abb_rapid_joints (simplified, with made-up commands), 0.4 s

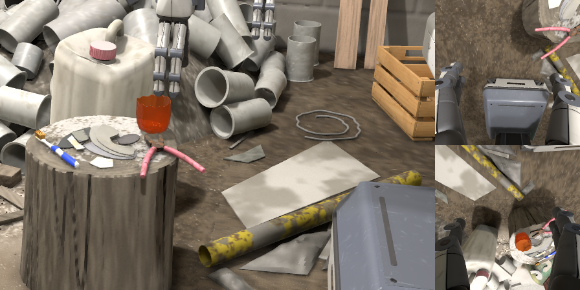R joints 19 97 18 0 -97 -109, 460 -314 533, 0 0 -100, 0 100 0, 126, tips 0 -75 146, 12 74 147, -12 74 147. L joints -10 97 116 0 -97 100, 575 80 542, 0 0 -100, 0 -100 0, 126, tips 0 75 145, 12 -74 147, -12 -74 147. Torso joints 216. Camera 393 1152 890, 9 -91 -40, -99 -12 5
T_ROB_R: MoveAbsJ [19.3,96.9,17.6,0.0,-96.9,-109.3], v10, fine, tool0;
T_ROB_R: g_MoveTo 126.1;
T_ROB_R: Set_thumb [0.0,-74.9,145.6];
T_ROB_R: Set_index [11.5,73.6,146.8];
T_ROB_R: Set_middle [-11.5,73.6,146.8];
T_ROB_L: MoveAbsJ [-9.7,96.5,115.7,0.0,-96.5,99.7], v10, fine, tool0;
T_ROB_L: g_MoveTo 126.1;
T_ROB_L: Set_thumb [0.0,75.1,145.4];
T_ROB_L: Set_index [11.5,-74.1,146.5];
T_ROB_L: Set_middle [-11.5,-74.1,146.5];
Set_torso [216.3];

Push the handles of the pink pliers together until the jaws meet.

T_ROB_L: MoveAbsJ [-11.0,95.9,120.6,0.0,-95.9,96.0], v50, fine, tool0;
T_ROB_L: g_MoveTo 122.3;
T_ROB_L: Set_thumb [0.0,70.2,145.4];
T_ROB_L: Set_index [11.5,-69.1,146.5];
T_ROB_L: Set_middle [-11.5,-69.1,146.5];
